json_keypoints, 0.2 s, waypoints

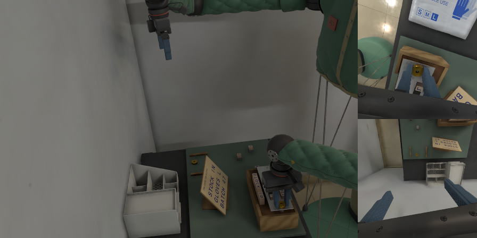R 746 -130 528, 0 0 -100, 0 100 0, 110. L 511 298 111, 0 0 -100, 99 -12 0, 22. Camera 904 1076 961, -12 -85 -51, -97 21 -13
{"right": {"points": [745.9, -129.5, 647.9, 745.7, -194.8, 528.1, 745.6, -64.8, 527.8]}, "left": {"points": [511.2, 297.3, 231.5, 531.8, 295.0, 111.4, 489.9, 300.1, 111.5]}}

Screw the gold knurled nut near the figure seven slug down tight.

{"right": {"points": [745.9, -129.5, 647.9, 745.7, -194.6, 528.0, 745.6, -64.6, 527.9]}, "left": {"points": [511.0, 297.5, 231.1, 524.4, 288.2, 111.0, 496.9, 307.3, 111.1]}}
